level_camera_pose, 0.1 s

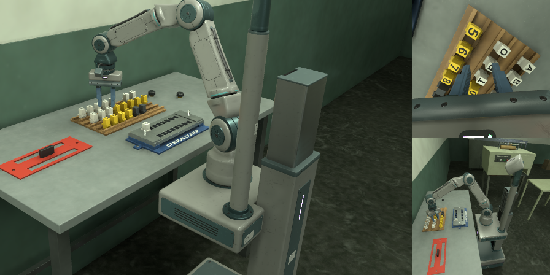R -322 639 1582, 0 100 0, -100 0 -2, 36. Base. Camera 723, 3 43 90, 100 -7 0
R420660646500600500400500498036 B500500500

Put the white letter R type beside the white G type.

R415662648500600500410500544036
